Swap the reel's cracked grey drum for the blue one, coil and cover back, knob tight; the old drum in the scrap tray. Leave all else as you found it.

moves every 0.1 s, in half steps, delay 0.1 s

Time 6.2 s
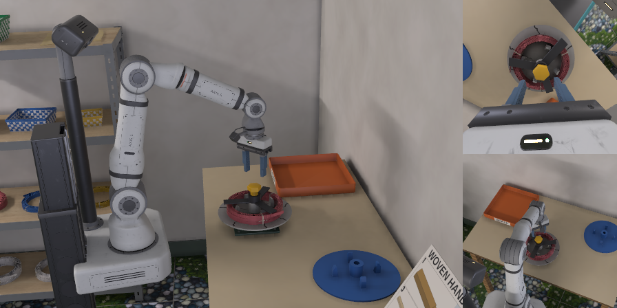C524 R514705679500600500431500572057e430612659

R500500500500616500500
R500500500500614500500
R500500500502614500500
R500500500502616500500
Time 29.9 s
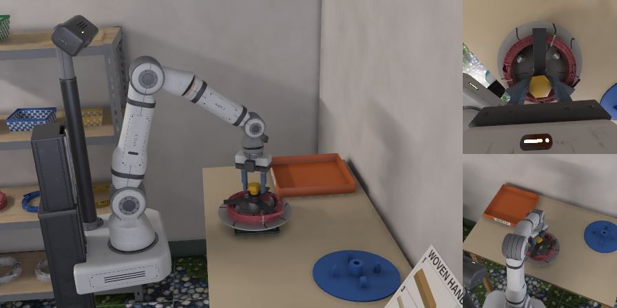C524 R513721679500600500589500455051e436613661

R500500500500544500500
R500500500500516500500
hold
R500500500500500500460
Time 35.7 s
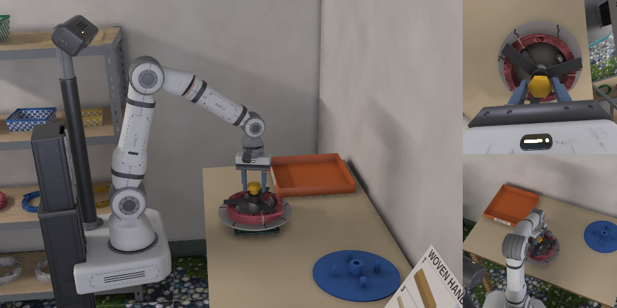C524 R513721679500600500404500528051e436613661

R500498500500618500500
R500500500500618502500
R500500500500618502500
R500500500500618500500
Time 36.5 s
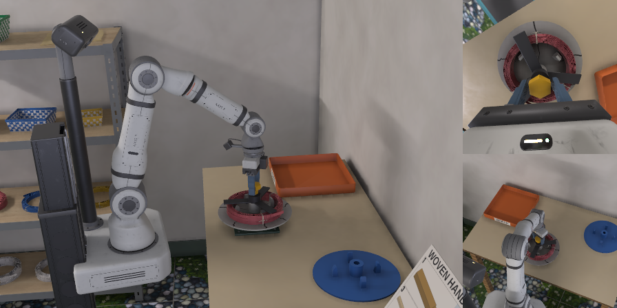C524 R513721679499600500537500593051e436613661

R500500500500618500500
R500498500500618500500
R500498500500618500500
R500500500500618498500
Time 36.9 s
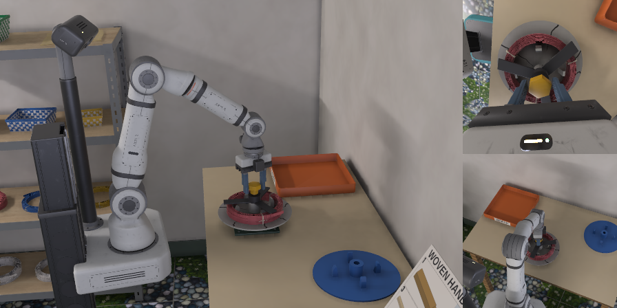C524 R513721679499600500594501535051e437613661

R500500500500618500500
R500500500502614500500
R500500500500600500500
R500500500500578500500
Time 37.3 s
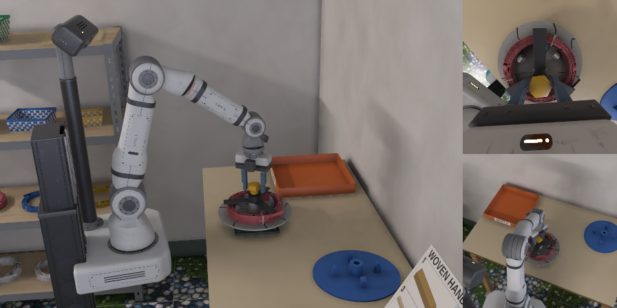C524 R513721679499600500589501455051e436613661

R500500500500544500500
hold
R500498500500502500500
R500498500500500500460
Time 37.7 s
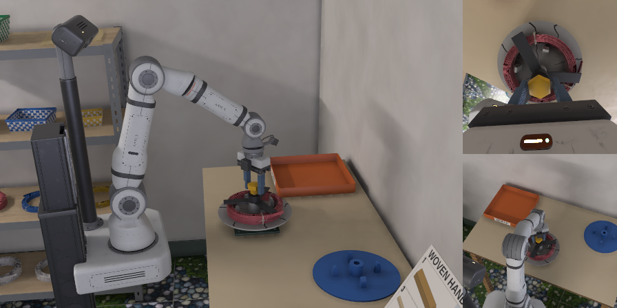C524 R513721679499600500567501426051e436613661

R500500500500500500460
R500500500500500500460
R500500500500500500460
R500500500500500500461
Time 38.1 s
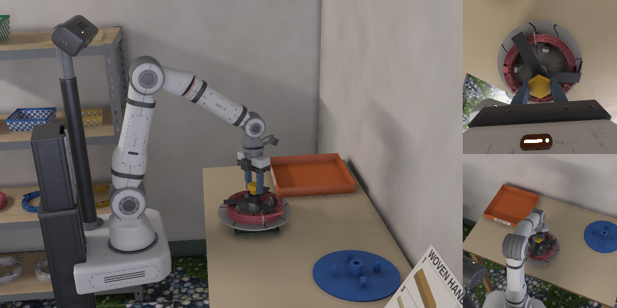C524 R513721679499600500567501426039e436613661

hold
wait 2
R500500500500454500500
R500500500500406500500
R500498500500384500500
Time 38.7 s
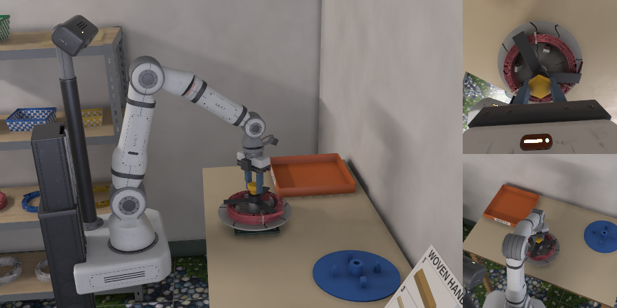C524 R513721679499600500574501433038e436613661

R500498500500384498500
R500498500500382498500
R500498500500382500500
R500498500500382498500
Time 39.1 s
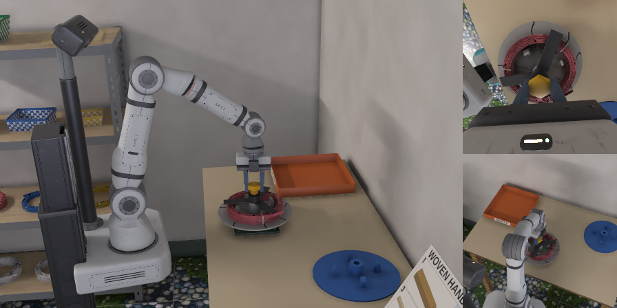C524 R513721679499600500600501509038e436613661

R500498500500382498500
R500498500500382500500
R500498500500382500500
R500498500500382498500
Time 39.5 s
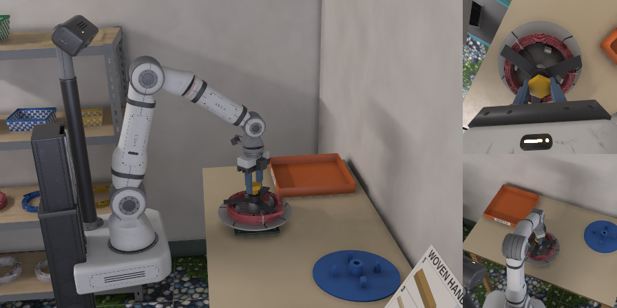C524 R513721679499600500560500580038e436613661

R500496500500382498500
R500496500500382500500
R500496500500382500500
R500496500500382498500
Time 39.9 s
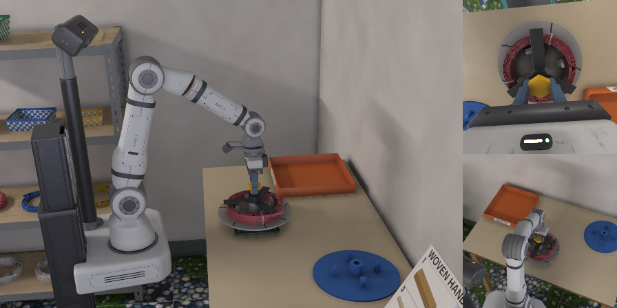C524 R513721679499600500482500598038e436613661

R500496500500382500500
R500496500500382500500
R500496500500382500500
R500496500500382500500
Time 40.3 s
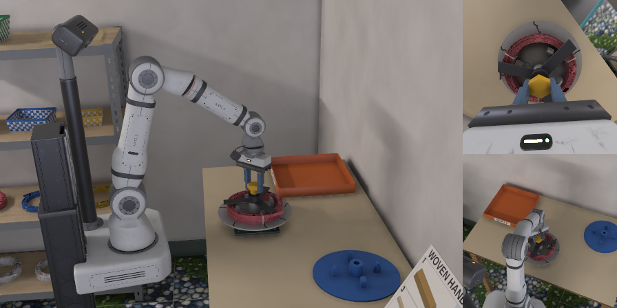C524 R513720679499600500415500552038e436613661

R500496500500382500500
R500494500500382500500
R500494500500382500500
R500494500500382500500
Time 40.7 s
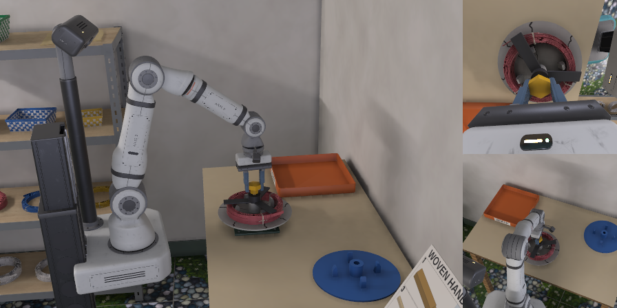C524 R513720679499600500404499472038e436613661

R500494500500384500500
R500496500500400500500
R500500500500422500500
R500500500500456500500
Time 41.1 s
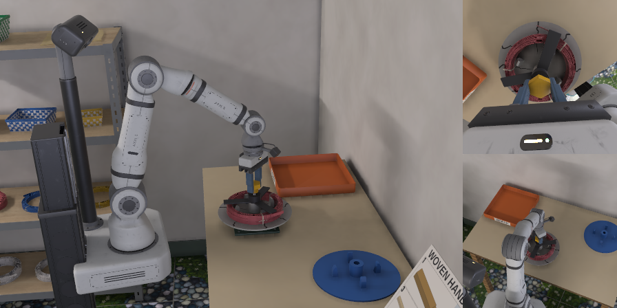C524 R513720679500600500452500412038e436613661

hold
R498500500500498500500
hold
R500498500
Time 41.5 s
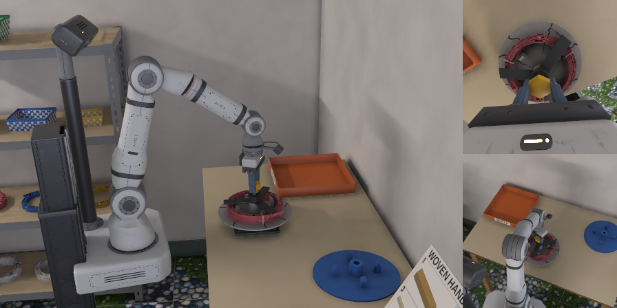C524 R513720679500600500470500405038e436613661

R500484500
R502470496
R511462480500502500500
R525466457500506500500
